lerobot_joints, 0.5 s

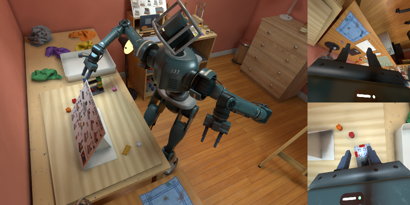R joints 69 116 -77 128 -107 52 37, 343 -505 174, 52 -16 -84, -27 -96 2, 49. L joints 123 107 -88 139 -91 99 -136, 304 413 283, 46 11 -88, -25 97 0, 50. Torso joints 381. Base. Camera 899 509 1037, -57 -42 -71, -65 76 7
{"right_j1.pos": 68.9, "right_j2.pos": 115.6, "right_j3.pos": -77.4, "right_j4.pos": 127.6, "right_j5.pos": -107.0, "right_j6.pos": 51.8, "right_j7.pos": 36.6, "right_grip.pos": 45, "left_j1.pos": 122.5, "left_j2.pos": 106.7, "left_j3.pos": -88.2, "left_j4.pos": 138.9, "left_j5.pos": -91.5, "left_j6.pos": 99.1, "left_j7.pos": -135.6, "left_grip.pos": 45, "t1.pos": 381.2, "forward.pos": 0.0, "left.pos": 0.0, "turn_left.pos": 0.0}

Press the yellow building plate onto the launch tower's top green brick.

{"right_j1.pos": 67.4, "right_j2.pos": 91.2, "right_j3.pos": -61.7, "right_j4.pos": 130.4, "right_j5.pos": -104.3, "right_j6.pos": 84.1, "right_j7.pos": 48.5, "right_grip.pos": 45, "left_j1.pos": 122.5, "left_j2.pos": 106.7, "left_j3.pos": -88.2, "left_j4.pos": 138.9, "left_j5.pos": -91.5, "left_j6.pos": 99.1, "left_j7.pos": -135.6, "left_grip.pos": 45, "t1.pos": 381.1, "forward.pos": 0.0, "left.pos": 0.3, "turn_left.pos": 0.0}
